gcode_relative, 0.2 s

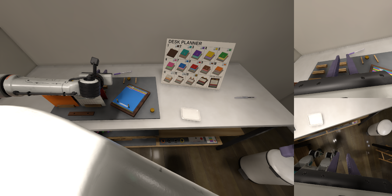R 350 -320 1031, 0 0 -100, 0 -100 0, 30. L 472 460 979, 72 56 -41, 55 -82 -16, 27. Base. Head 24 52. Camera 139 31 1343, 57 25 -78, 41 -91 0

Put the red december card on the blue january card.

T2 G91 G1 X-5.8 Y13.6 Z6.8 A-11.5 B1.6 C10.2 S27.3
